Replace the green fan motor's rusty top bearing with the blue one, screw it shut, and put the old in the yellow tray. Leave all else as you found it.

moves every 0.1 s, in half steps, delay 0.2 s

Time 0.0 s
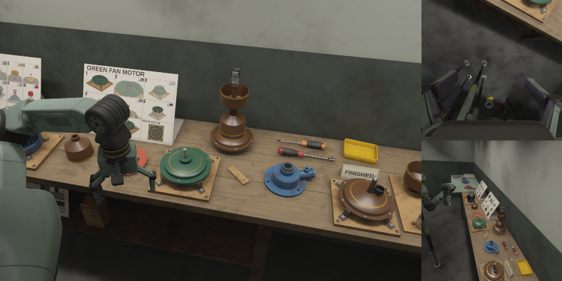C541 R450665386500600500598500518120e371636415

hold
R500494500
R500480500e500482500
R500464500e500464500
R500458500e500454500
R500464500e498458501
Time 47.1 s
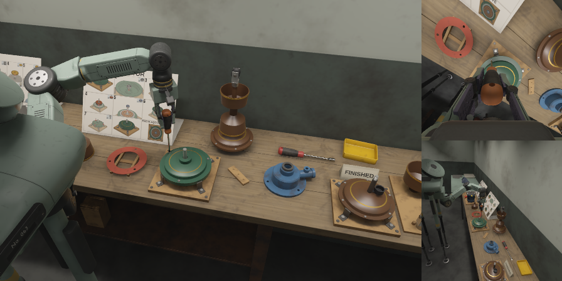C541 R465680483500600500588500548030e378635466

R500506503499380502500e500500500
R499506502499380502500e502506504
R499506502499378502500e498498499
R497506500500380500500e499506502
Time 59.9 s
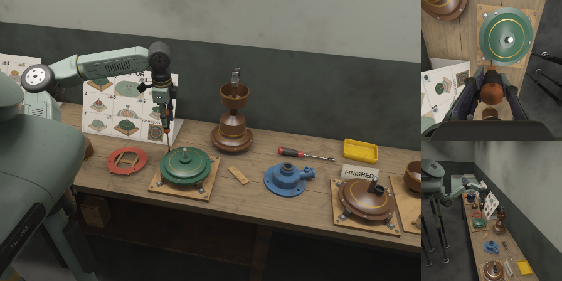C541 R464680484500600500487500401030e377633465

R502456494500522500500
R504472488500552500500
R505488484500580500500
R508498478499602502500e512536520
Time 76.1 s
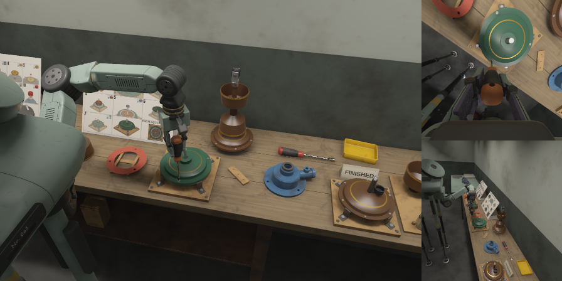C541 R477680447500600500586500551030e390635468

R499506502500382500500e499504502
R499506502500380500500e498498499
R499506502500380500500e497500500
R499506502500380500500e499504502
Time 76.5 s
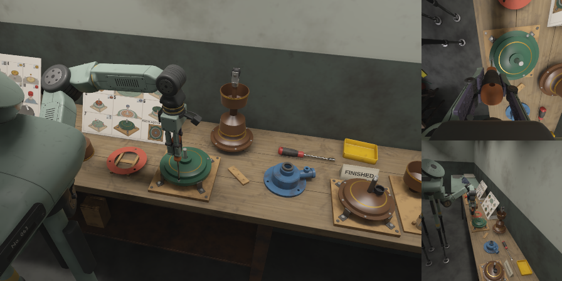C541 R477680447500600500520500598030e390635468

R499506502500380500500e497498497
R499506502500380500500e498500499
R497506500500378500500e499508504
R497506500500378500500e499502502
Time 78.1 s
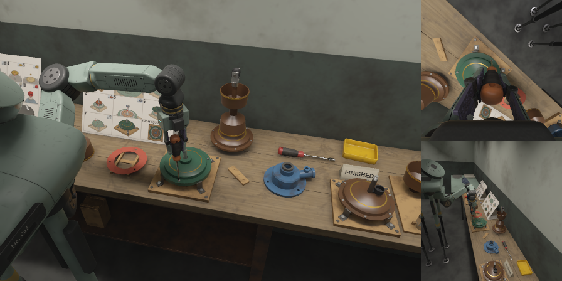C541 R476680447500600500410500456030e389634468

R502500501500620500500e516534515
R502500501502624501500e511520509
R502498501502626501500e504502501
R503500500500626500500e501496498
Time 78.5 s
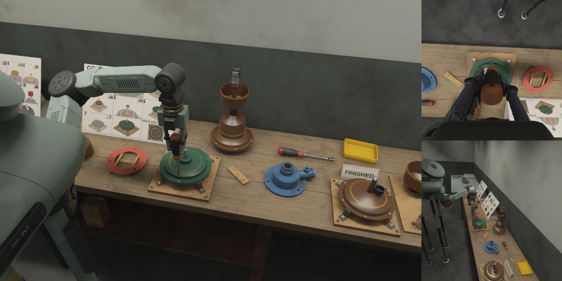C541 R476679448500600500404500528030e392642472

R501500498500624500500e502502501
R501500498500626500500e500500500
R501500498500626500500e500494497
R501500498500626500500e500500500
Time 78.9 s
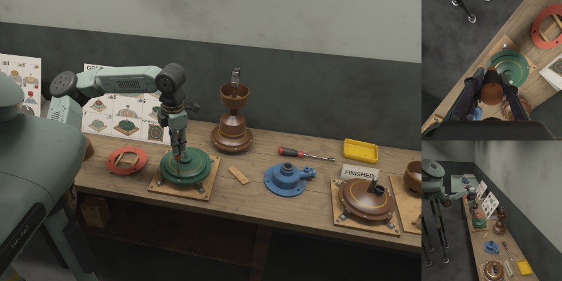C541 R477679447500600500462500593030e393643472

R501498498500624500500e502502501
R501500498499626502500e502500501
R500500497499624502500e500498500
R500500497500626500500e500500500
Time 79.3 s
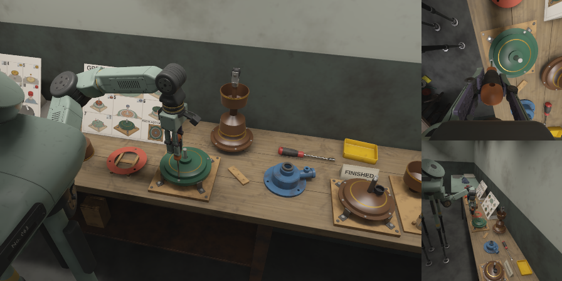C541 R477679447500600500549500587030e393643472

R498500499500624500500e500502500
R498500499500626500500e498498499
R498500499500628500500e500500500
R498498499500626500500e499504502
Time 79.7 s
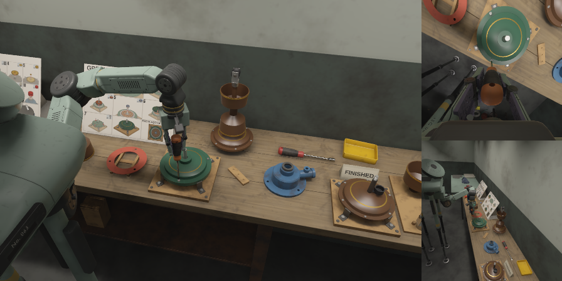C541 R477679447500600500599500517030e394643472

R498498499499624502500e498496499
R499500502499624502500e500500500
R499506502500616500500e499504502
R499512502500598500500
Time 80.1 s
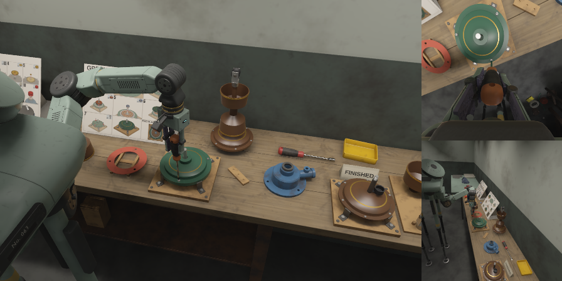C541 R476679447500600500575500433030e393643472

R498510499500520500500e496498499
R500506500500438500500e487468487
R501504498500392500500e487462484
R503504500500382500500
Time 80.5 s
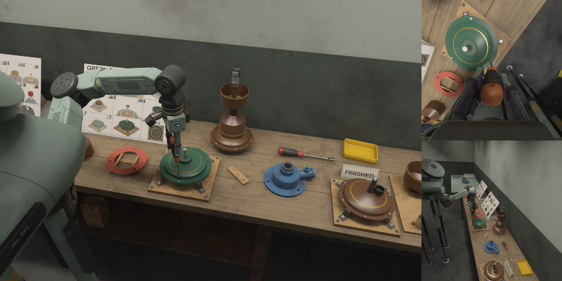C541 R476680447500600500543500410030e393644472

R502504501500382500500e490466484
R502504501500380500500e495482491
R502504501500380500500e501498498
R502504501500382500500e500494497
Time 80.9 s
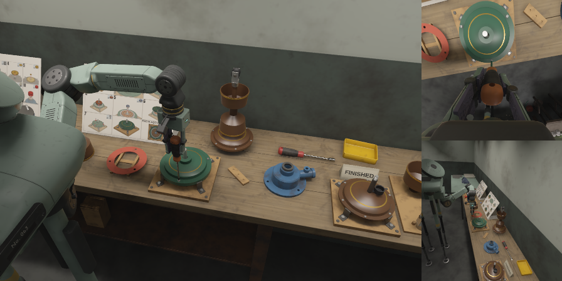C541 R476680447500600500596500471030e390636469

R500504503500380500500e500500500
R500506503500382500500e498498499
R500506503500380500500e500500500
R500506503500380500500e502508504
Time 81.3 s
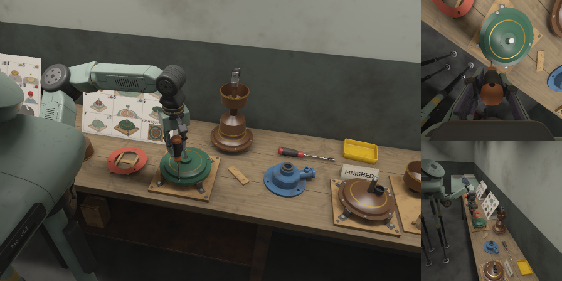C541 R477680447500600500586500551030e390635468

R499506502500382500500e500506503
R497506503500380500500e497502500
R499506502500380500500e499502502
R499506502500380500500e498498499
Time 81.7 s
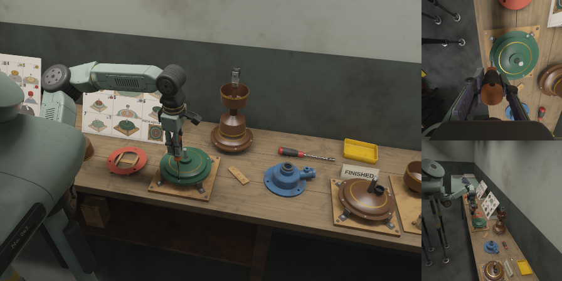C541 R477680447500600500520500598030e390635468

R499506502499382502500e500500500
R499506502500384500500e500508503
R497506500500382500500e499504502
R497506500500380500500e499504502
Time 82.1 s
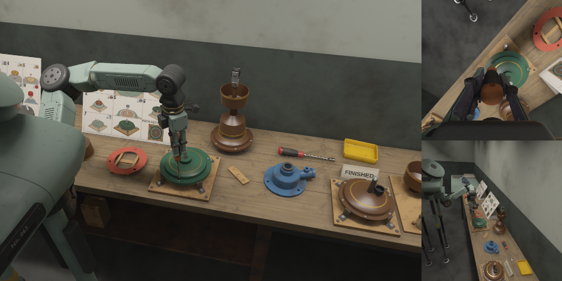C541 R476680448500600500440500580030e390634468

R497506500500380500500e498498499
R498506499499382502500e500500500
R498506499499382502500e498494496
R498506499499388502500e502508504
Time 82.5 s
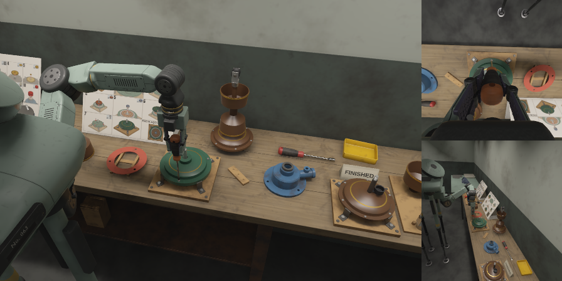C541 R476680447501600500400501510030e389635468

R498506499500426500500e504516508
R500506500499470502500
hold
R500506500499498502500
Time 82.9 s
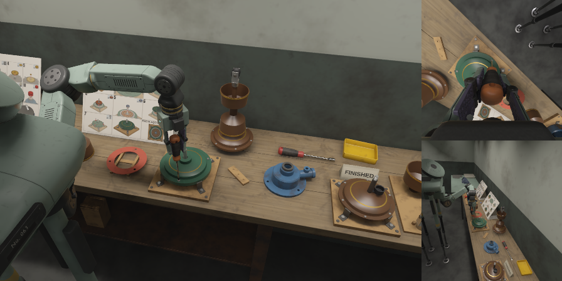C541 R476680447501600500414501449030e389635469

hold
R500504500500502500500
R499498502499518502500
R499492502499540502500
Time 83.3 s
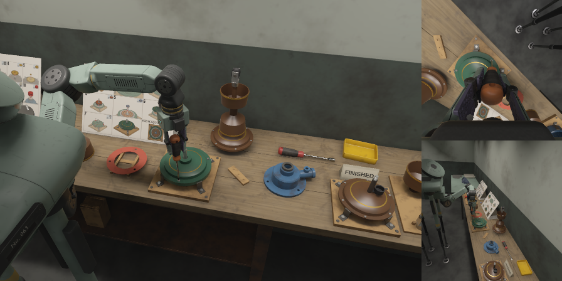C541 R476680447500600500414500448030e390636469

R500492500500574500500
R502494501500606500500
R502500501500622500500e514528511
R502500501500626500500e507508503
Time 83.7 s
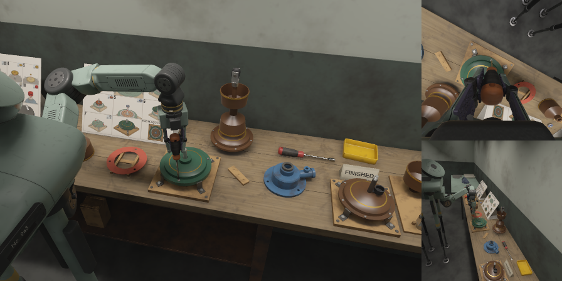C541 R476679447500600500401500484030e391639470

R503500500500626500500e504502501
R503498500500626500500e503498500
R503500500500624500500e500500500
R501500498500626500500e502502501
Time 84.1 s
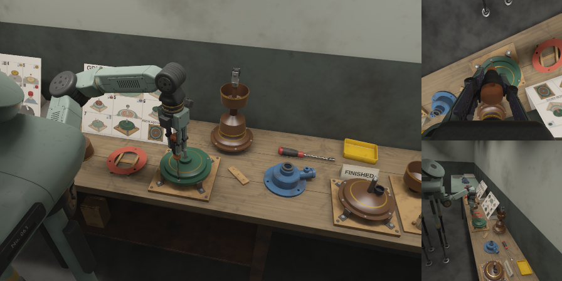C541 R476679448500600500426500567030e393643472

R501500498500626500500e498496499
R501500498500626500500e500500500
R500498500500626500500e502502501
R501500498500624500500e498496499
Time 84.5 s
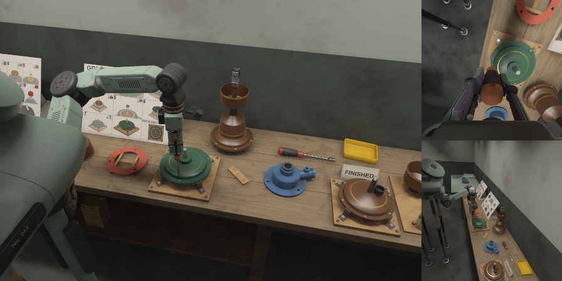C541 R477679447500600500507500600030e393643472

R500500497500626500500e500500500
R500500497500626500500e500502500
R498500499500624500500e498498499
R498500499499624502500e502502501
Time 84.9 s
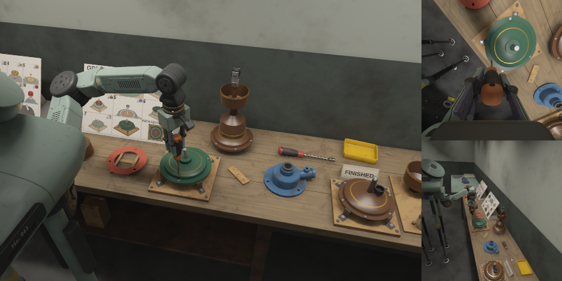C541 R477679447500600500582500557030e393642472

R498500499499626502500e502502501
R498500499500626500500e498496499
R497500500500624500500e497502500
R498500499500626500500e497500500
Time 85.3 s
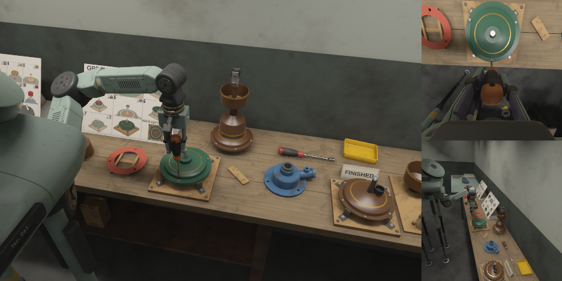C541 R477679447500600500596500472030e394643472

R500506500500616500500e499504502
R499510502500598500500e493492497
R500510500500518500500e488478490
R500504500500438500500e487470487
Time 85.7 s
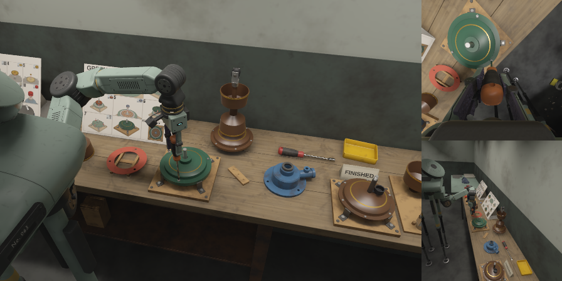C541 R476680447500600500542500409030e393643472

R501504498500392500500
R502504501500382500500e490466484
R503504500500378500500e498480490
R502504501500382500500e501498498
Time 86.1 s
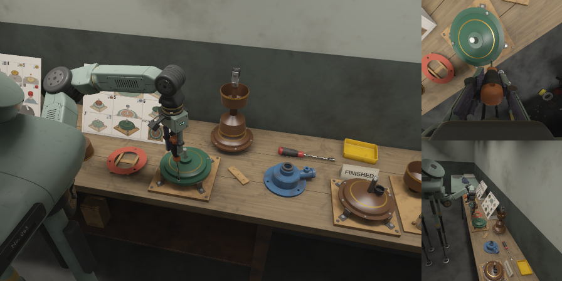C541 R476680447500600500575500434030e391638470

R502504501500380500500e502502501
R500504503500380500500e500506503
R500504503500382500500e502506504
R500504503500380500500e498496499
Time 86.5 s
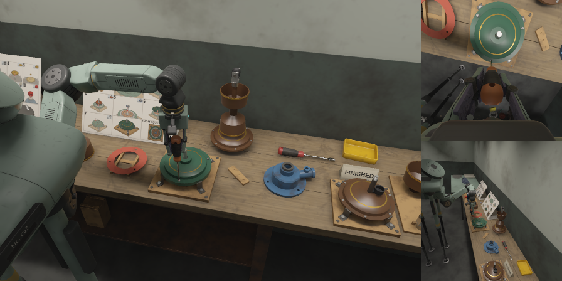C541 R477680447500600500599500511030e390635468

R500504503500378500500e500500500
R500506503500378500500e500496497
R500506503500378500500e500500500
R499506502500380500500e500500500
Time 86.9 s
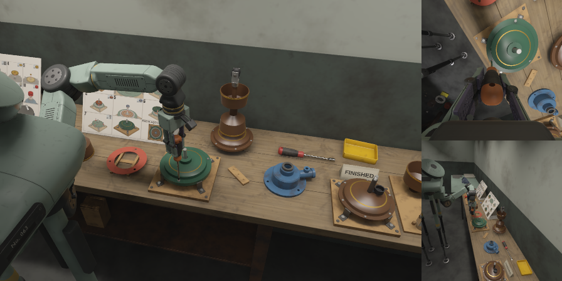C541 R477680447500600500558500581030e390635468

R499506502500382500500e499504502
R499506502500380500500e499506502
R499506502500380500500e499506502
R497506500500380500500e497498497
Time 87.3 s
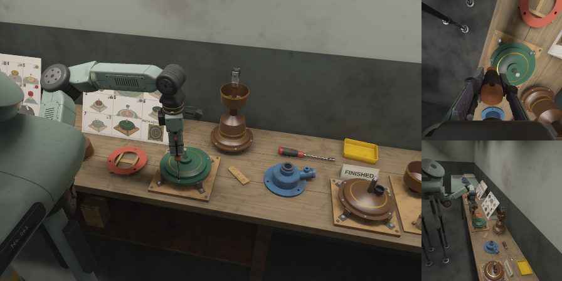C541 R477680447500600500478500598030e390635468

R497506500500380500500e497502500
R497506500500380500500e498498499
R499506502499380502500e500500500
R498506499499380502500e502508504
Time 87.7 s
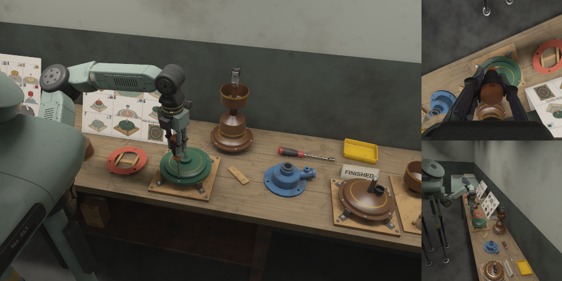C541 R476680447501600500413500549030e389635468

R498506499500380500500e500502500
R498506499500390500500e497490495
R500506500499424502500
R500506500
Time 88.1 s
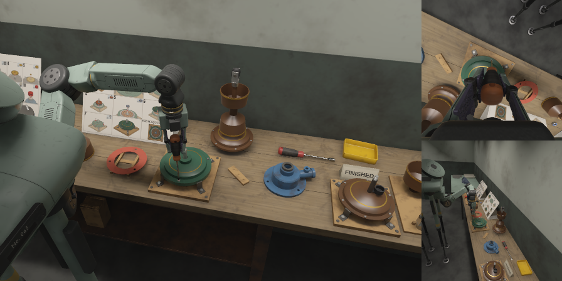C541 R476680447500600500405501469030e389635468

hold
R500506500500498500500
hold
R500504500500502500500
R500498500500518500500
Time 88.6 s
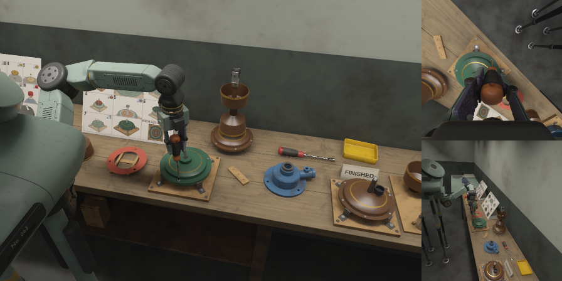C541 R476680447500600500414500449030e389633467

R500492500500540500500
R502490501499574502500
R502494501500606500500e521552525
R502500501500620500500
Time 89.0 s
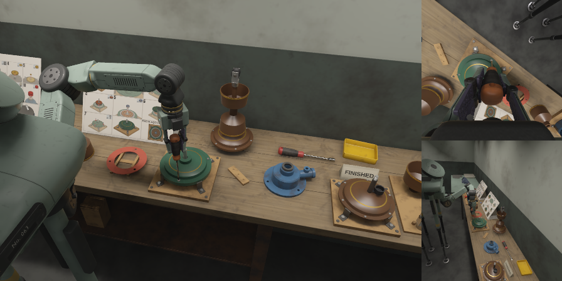C541 R476679447500600500406500467030e389634468

R502502501500622500500e514528511
R502500501502624501500e503496500
R500500500502624501500e503498500
R501500498500626500500e502502501
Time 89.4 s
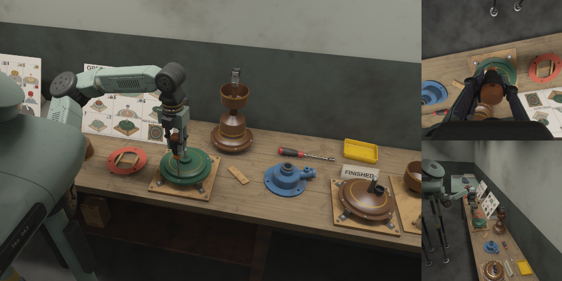C541 R476679448500600499413500549030e393643472

R503500500498624499500e498498499
R501498498500624500500e502502501
R501500498500626500500e500500500
R501500498500628500500e501496498
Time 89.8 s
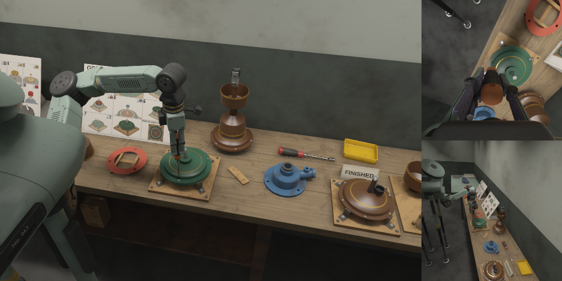C541 R477679448500600500483500599030e393642472

R500500500500624500500e500500500
R500498497500626500500e500500500
R500500497500626500500e500500500
R500500497500626500500e500500500
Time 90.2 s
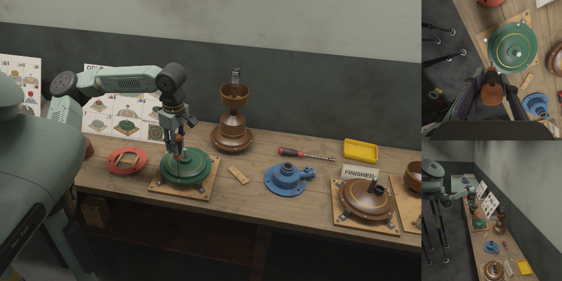C541 R477679447500600500567500574030e393643472

R498500499499624502500e500500500
R498500499499622502500e502502501
R498500499500624500500e498498499
R498500499500624500500e497500500
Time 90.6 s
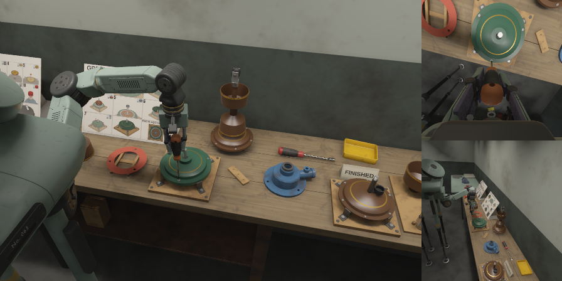C541 R476679447500600500600500494030e393643472

R497500500500624500500e499504502
R499506502500616500500e496498499
R499512502500598500500e496506502
R500510500500520500500e493492497
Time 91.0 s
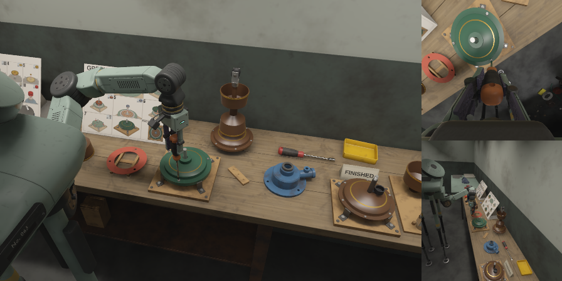C541 R476679447500600500559500419030e393643472

R501504498500436500500
R503504500500392500500e488466486
R503504500500384500500
R502504501500384500500e492474488
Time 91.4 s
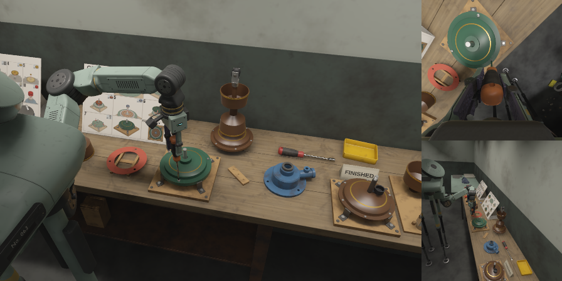C541 R476680447500600500560500420030e392640471

R502504501500382500500e495482491
R502504501500378500500e500498500
R502504501500380500500e502508504
R500504503500380500500e502502501
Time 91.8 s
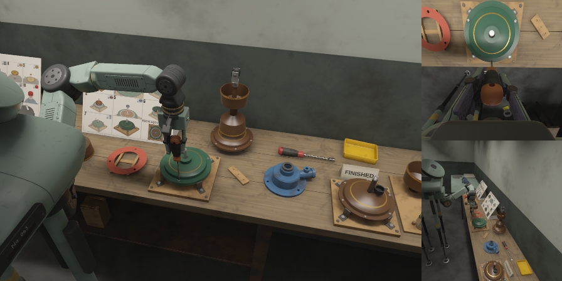C541 R477680447500600500599500490030e390635468

R500504503500378500500e502504501
R500504503500380500500e498498499
R500504503502382501500e498498499
R499506502500380500500e500500500
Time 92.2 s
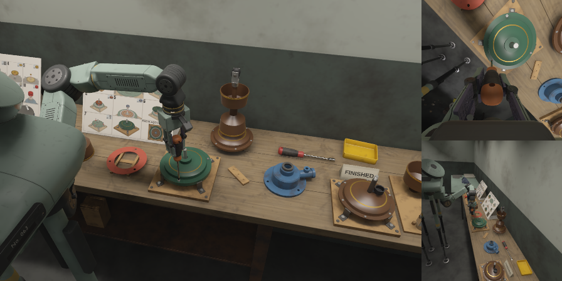C541 R477680447500600500574500567030e390635469

R499506502502380501500e497496497
R499506502500380500500e498500499
R497506503500380500500e500508503
R497506503500378500500e499502502
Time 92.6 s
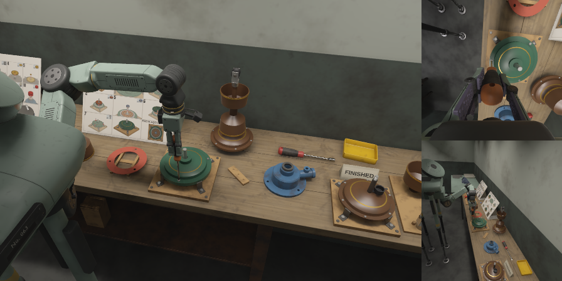C541 R477680447500600500501500600030e390635468

R499506502500380500500e502502501
R497506500500382503500e498498499
R497506500499380502500e498500499
R497506500499378502500e497500500
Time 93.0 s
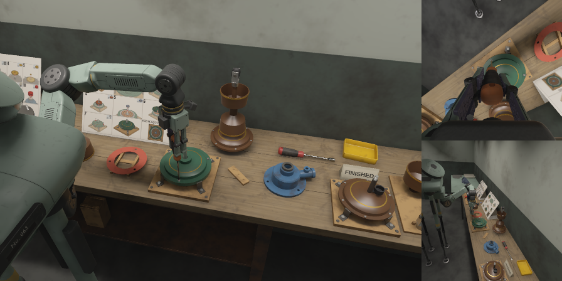C541 R476680448501600500426500568030e390635468

R498506499500378500500e500500500
R498506499502380501500e498498499
R498506499499380502500e500500500
R498506499499380502500e496484492
